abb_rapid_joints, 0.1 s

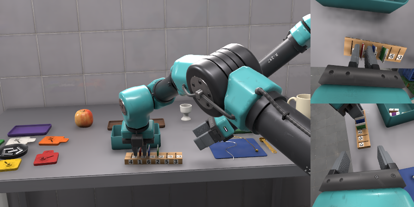R joints -2 43 94 85 20 54, 716 -93 937, 61 58 -53, 69 -73 -1, 74. L joints -15 64 56 -10 45 153, 848 37 903, 27 -28 -92, -72 -70 0, 17. Camera 58 687 1351, 71 -65 -28, -68 -73 -3
T_ROB_R: MoveAbsJ [-2.2,43.0,93.7,85.1,20.1,54.2], vmax, fine, tool0;
T_ROB_R: g_MoveTo 74.0;
T_ROB_L: MoveAbsJ [-15.0,64.4,56.2,-10.1,45.1,152.7], vmax, fine, tool0;
T_ROB_L: g_MoveTo 17.3;

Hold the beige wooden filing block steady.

T_ROB_R: MoveAbsJ [-2.4,44.6,92.2,85.6,19.9,53.8], vmax, fine, tool0;
T_ROB_L: MoveAbsJ [-15.4,63.6,55.6,-10.0,46.6,152.8], vmax, fine, tool0;
